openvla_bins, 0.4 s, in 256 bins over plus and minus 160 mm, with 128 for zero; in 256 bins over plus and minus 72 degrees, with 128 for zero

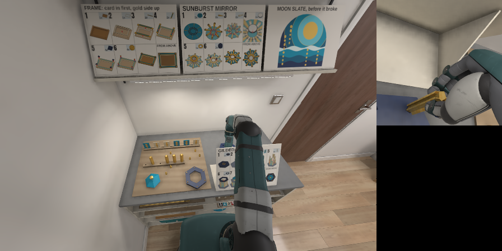R 303 184 944, 17 62 76, -37 76 -53, 5, tips 16 37 123, 24 57 124, 6 56 124. Base. Camera 1706, 0 -74 -68

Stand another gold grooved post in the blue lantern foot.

139 127 135 129 127 128 0 127 127 128 128 129 128 128 129 129 128 128 128
